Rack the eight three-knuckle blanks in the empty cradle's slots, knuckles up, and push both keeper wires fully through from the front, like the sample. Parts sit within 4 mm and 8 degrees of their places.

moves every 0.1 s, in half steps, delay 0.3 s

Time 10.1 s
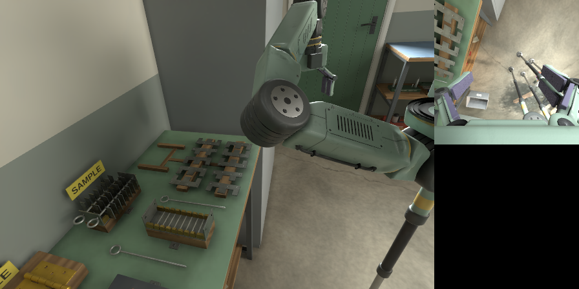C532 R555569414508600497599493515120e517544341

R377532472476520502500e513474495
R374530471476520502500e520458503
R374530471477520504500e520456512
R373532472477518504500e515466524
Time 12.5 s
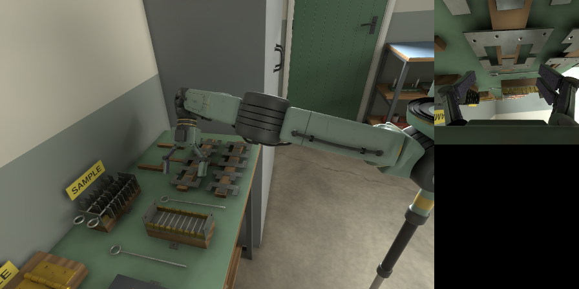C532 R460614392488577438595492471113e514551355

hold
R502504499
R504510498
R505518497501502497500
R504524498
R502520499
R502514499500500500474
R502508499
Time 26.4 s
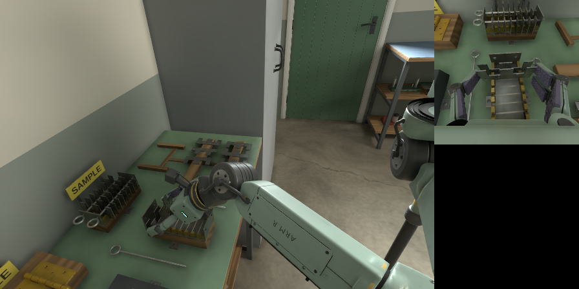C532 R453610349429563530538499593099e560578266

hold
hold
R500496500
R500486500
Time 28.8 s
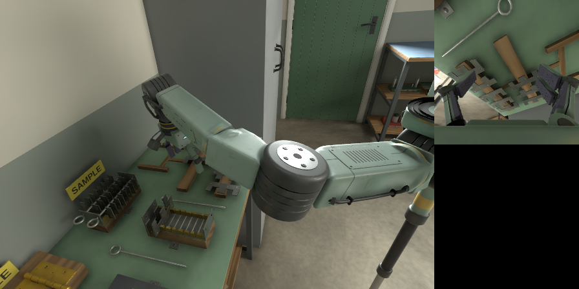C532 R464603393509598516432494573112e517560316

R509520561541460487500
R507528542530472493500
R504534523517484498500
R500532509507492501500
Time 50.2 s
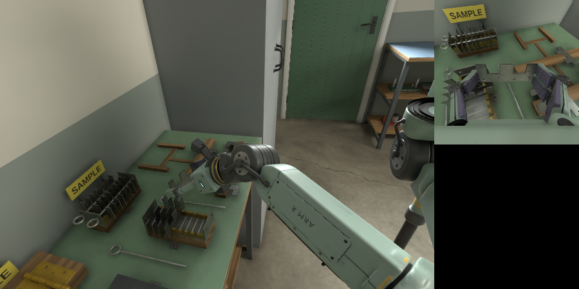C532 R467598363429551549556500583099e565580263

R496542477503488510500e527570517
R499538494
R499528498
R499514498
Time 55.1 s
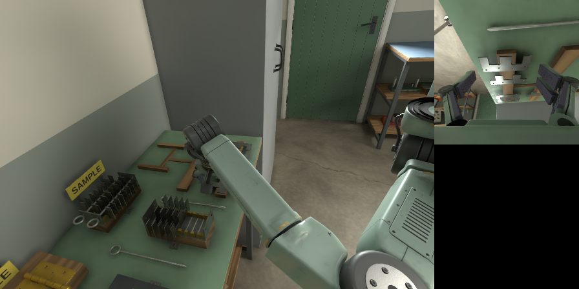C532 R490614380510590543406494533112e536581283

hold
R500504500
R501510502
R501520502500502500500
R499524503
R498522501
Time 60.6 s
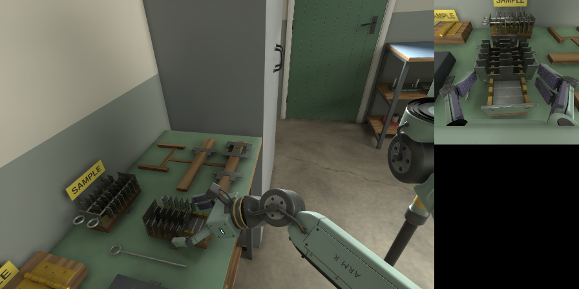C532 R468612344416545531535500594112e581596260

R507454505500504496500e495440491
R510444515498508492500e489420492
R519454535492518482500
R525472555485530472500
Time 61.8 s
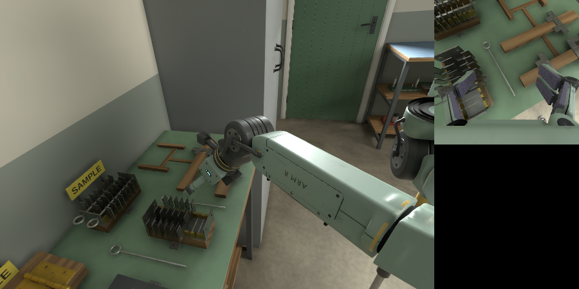C532 R480601369461581543574500567112e558556270

R538508586454550479500e395494637
R537510589452550483500e407496651
R537512589450550488500e427484666
R537512589449550494500
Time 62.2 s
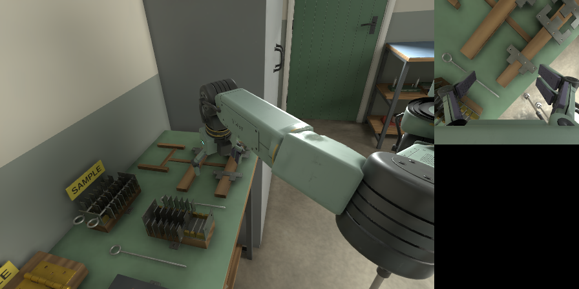C532 R488602387493597524593498537112e535547292

R536510587450550500500
R535512588450550505500
R533516580454546507500
R529520569461538508500e509498637
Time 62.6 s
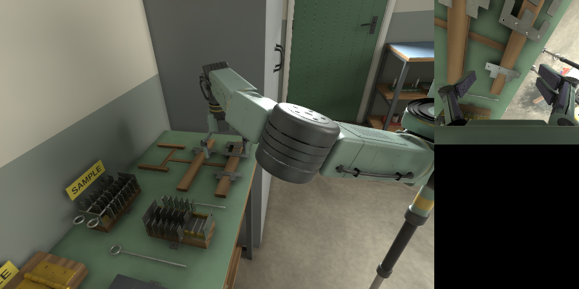C532 R496605405505599489600495502112e519545325

R519528547474526507500e511502594
R510534526487516505500e507508553
R503534510
R501524502500502500500
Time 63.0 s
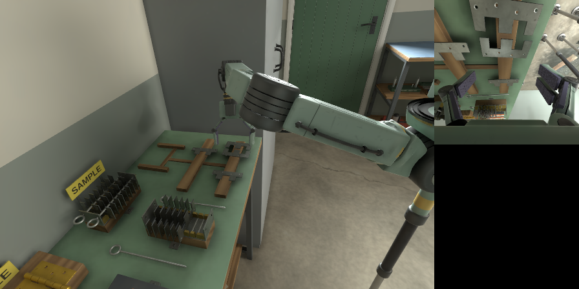C532 R503608421494590458596494472112e517543358

R501512502
hold
R500500500
hold
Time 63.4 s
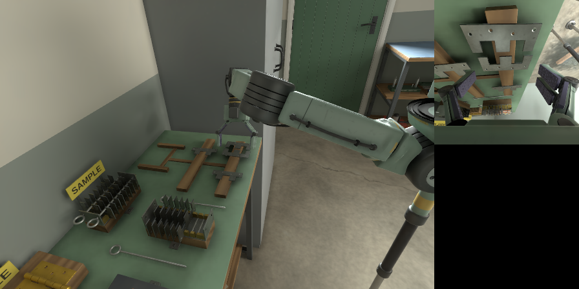C532 R504614425488587452594494466112e518545365

hold
R500504500
R498510501
R497520499
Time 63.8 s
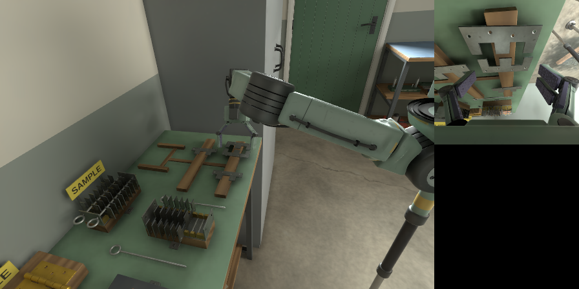C532 R504615425489587453594494466112e518546365

R497524499
R499522498
R500516500500500500475
hold
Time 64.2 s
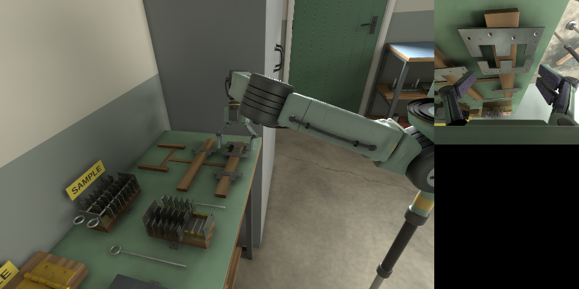C532 R504617425489587453594494466112e518547365

hold
R500500500
hold
hold
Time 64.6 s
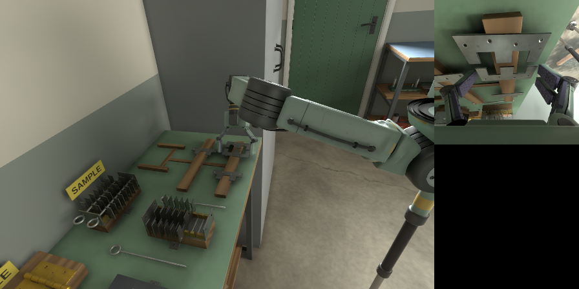C532 R504620425489587453594494466108e517548365

R500498500
R500490500
R499478498
R495464487506494499500
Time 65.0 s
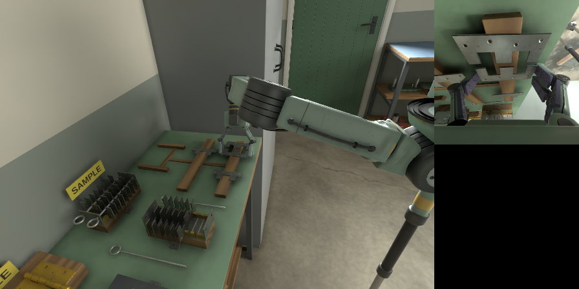C532 R504620425489587453594494466099e517548365

R492454473516484496500
R484454450528470494500
R475460429539460492500
R470468416545454494500
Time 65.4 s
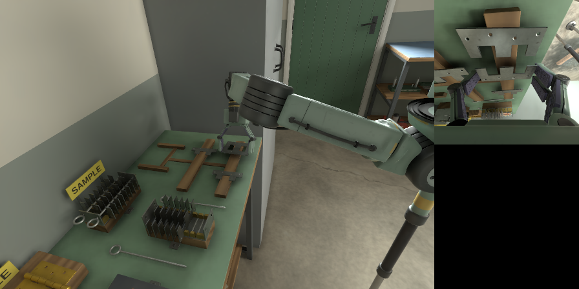C532 R503616424489588454594494467099e517546364

R469470410548450496500e513524320
R470474412549450503500e525540322
R465476412549448505500
R466478414547450511500
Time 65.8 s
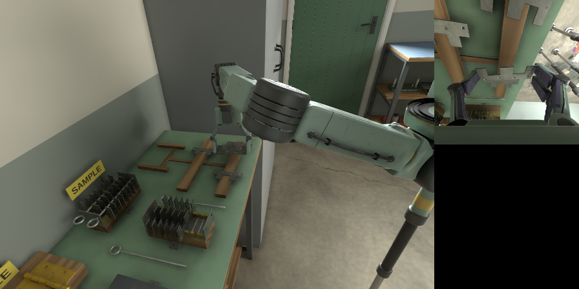C532 R499608411502597476599496490099e518542338

R466480414546452513500
R465482412545452519500
R465484412544450522500
R464486410541450525500
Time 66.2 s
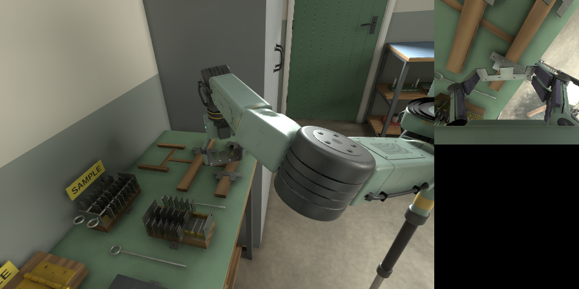C532 R492602393500599511597497525099e526549303

R465488412539452529500
R464490413534452534500
R464490410534450536500
R464492410530452538500e607566446
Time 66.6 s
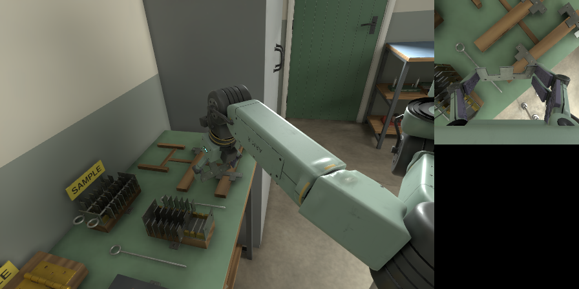C532 R485599375476590538583498556099e547558276

R463496408527452540500e595576461
R468506417520456537500
R477516437515466531500
R487528464506478519500
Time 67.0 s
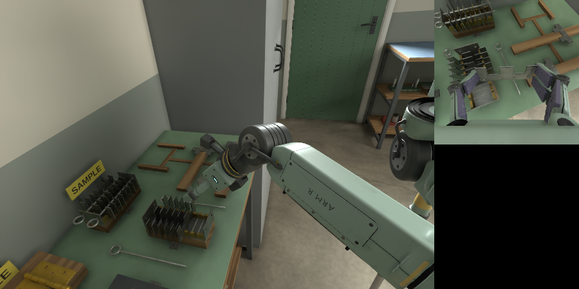C532 R478597357442569543559499581099e570569262

R492540482503488510500
R496538493
R499528498
R500512500
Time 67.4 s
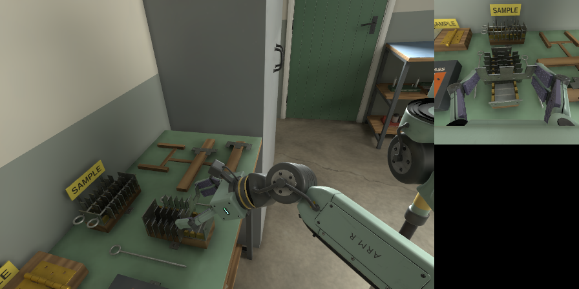C532 R473600344419550533537500593099e582586258

R500504500
hold
hold
R500506500499500498500
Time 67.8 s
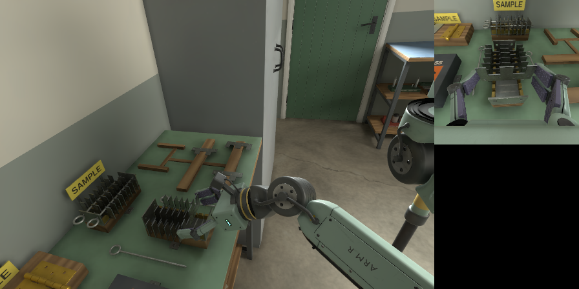C532 R472606343418548531535500593099e583592259

R498514501496500497500
R498524501
R500528500499500498500
R499526498
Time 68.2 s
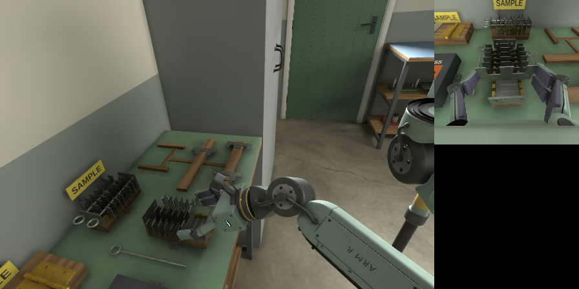C532 R472606343419549531535500593099e583592259

R498518501499500498500
hold
R498508501499500498513
hold
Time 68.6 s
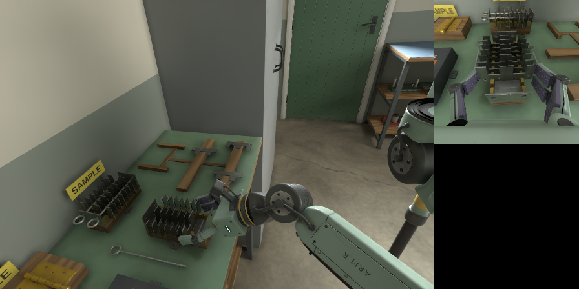C532 R472611343419550531536500593099e583594259

hold
R500500500
hold
hold
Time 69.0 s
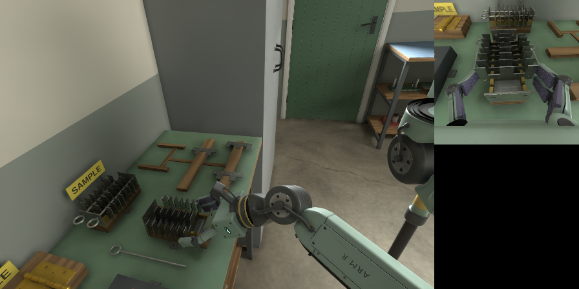C532 R472612343419551531536500593106e583595259

R500498500
R502488499e501484497
R503472501e496474497
R507454505498498496500e488456495
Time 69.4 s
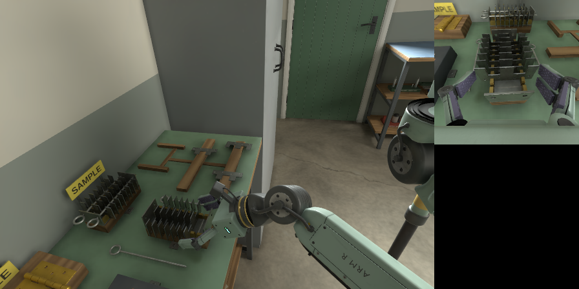C532 R472612343419551530536500593112e583595259

R512444514498492492500e467442502
R517452536495482478500e424416515
R525474562494470464500e379398537
R532490587492460452500
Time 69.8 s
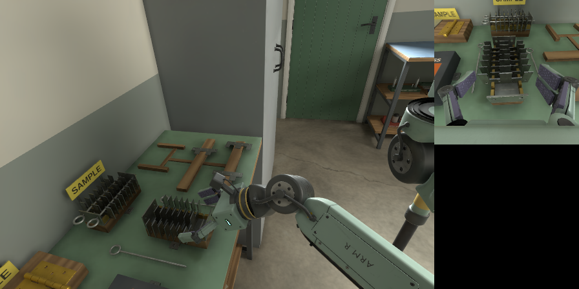C532 R473607343420552530535501594112e582590259

R535502597495454446500
R537504601499452444500
R539504600503454443500
R540504601508454443500
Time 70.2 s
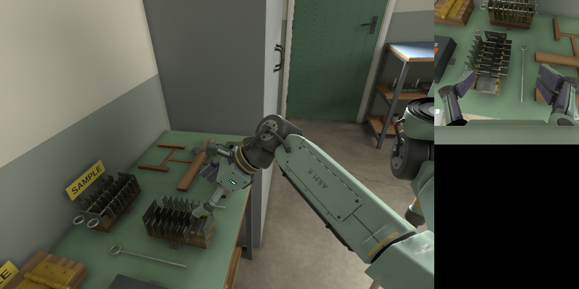C532 R479600357432573510512498599112e560571266

R539506600513454445500
R540508601519454446500
R539510600525454450500
R537510601529454452500
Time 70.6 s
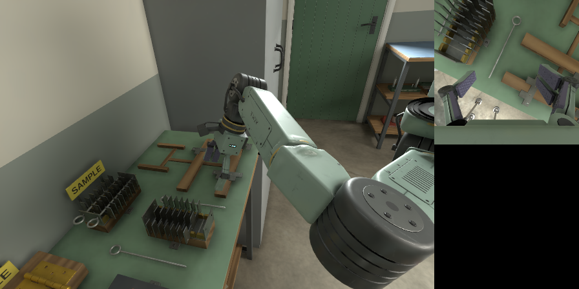C532 R486601377466594496478496597112e532557290

R537510605533454452500
R538510607538454456500
R536510603541454462500
R535510606546452463500
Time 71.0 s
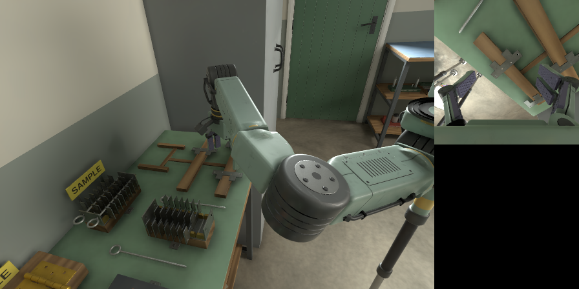C532 R494603398501600507446495584112e520560308

R535512606549454469500
R532516599547456474500e505590488
R527520583544462480500e508586486
R517526557532474487500e511574487
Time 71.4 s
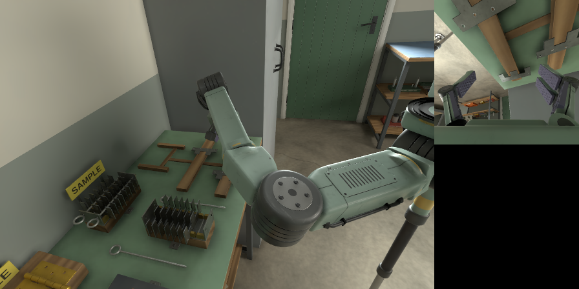C532 R502605420520590538420493559112e516572314

R510534531519486494500e511554487
R502530512e509532491
R501524502503498501500
R499510498501498502500
